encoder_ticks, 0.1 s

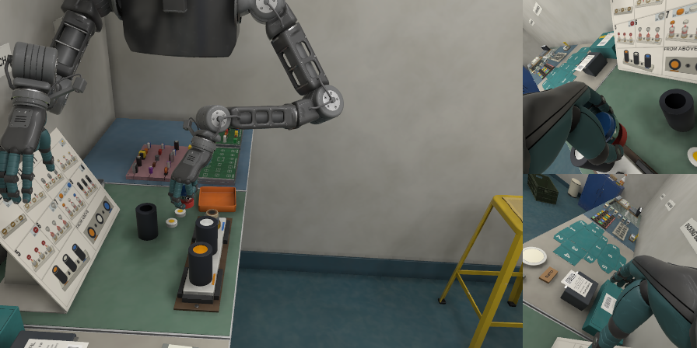R joints 45 12 -24 85 14 -88 22, 679 -162 1163, 0 0 -100, 100 0 0, 96, tips 15 -12 123, 21 106 124, 4 106 125, -13 107 122. L joints 16 38 -54 120 15 -66 36, 411 68 968, -1 -1 -100, -89 46 0, 34, tips 15 -21 124, 24 -70 125, 6 -69 125, -10 -43 56. Torso joints 529. Base. Camera 1442 264 1626, -88 0 -48, -3 100 5
2563,2184,1773,3013,2209,1051,2302,96,15,-12,123,21,106,124,4,106,125,-13,107,122,2233,2475,1437,3416,2215,1300,2460,34,15,-21,124,24,-70,125,6,-69,125,-10,-43,56,529,0,0,2048

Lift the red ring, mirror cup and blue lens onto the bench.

2562,2184,1773,3013,2210,1051,2302,96,15,-12,123,21,106,124,4,106,125,-13,107,122,2267,2379,1415,3322,2164,1278,2499,19,16,-35,121,23,-62,123,6,-63,123,-10,-43,56,529,0,0,2048
